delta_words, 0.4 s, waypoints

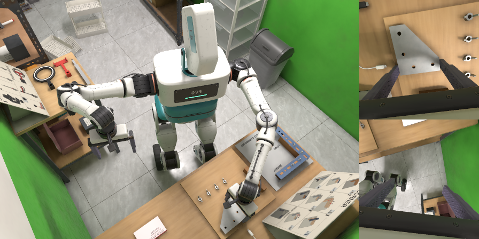R -245 1016 489, 0 100 0, -98 0 -21, 128. L 265 1275 334, 0 100 0, -58 0 81, 108. Base. Camera 1312, 1 84 54, 100 -1 0

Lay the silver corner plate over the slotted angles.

R right 0 L right 4 up 44 away 3 tipaway 0 close 10 B500500500
